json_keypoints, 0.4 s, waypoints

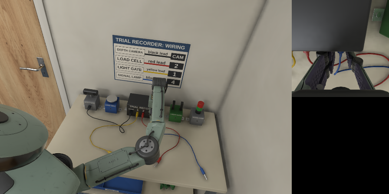R 826 -74 53, 0 0 -100, 43 -90 0, 23. Base. Camera 77 -431 933, 65 37 -66, 54 -84 7
{"arm": {"points": [825.5, -74.5, 172.9, 816.4, -55.1, 52.9, 834.8, -93.4, 52.8]}, "base": [0.0, 0.0, 0.000]}

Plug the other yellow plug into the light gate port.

{"arm": {"points": [810.6, -70.5, 196.5, 800.0, -46.1, 76.6, 821.2, -94.3, 76.5]}}
